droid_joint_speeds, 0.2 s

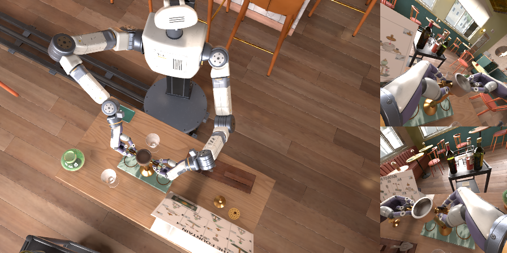R joints -53 140 49 114 45 -28 149, 605 -62 970, 22 77 -59, 94 -33 -7, 2, tips 13 35 123, 16 60 125, 7 45 63, -10 43 56, -22 41 51. L joints 48 19 -16 85 82 -70 39, 637 58 969, -23 -92 -32, -97 24 2, 3, tips 13 -35 123, 16 -60 125, 7 -45 63, -10 -43 56, -22 -42 51. Torso joints 545. Base. Camera 987 220 2407, -36 -4 -93, -21 98 5

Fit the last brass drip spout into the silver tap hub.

[-0.08, 0.14, 0.12, -0.08, 0.27, -0.19, -0.03, 1.00, -0.016, 0.000, 0.003, 0.000, 0.000, 0.000, 0.000, 0.000, 0.000, 0.000, 0.000, 0.000, 0.000, 0.000, 0.000, 0.00, -0.01, -0.04, 0.06, -0.07, 0.01, 0.14, 1.00, 0.000, 0.000, 0.000, 0.000, 0.000, 0.000, 0.000, 0.000, 0.000, 0.000, 0.000, 0.000, 0.000, 0.000, 0.000, 0.005, 0.000, 0.000, 0.00]
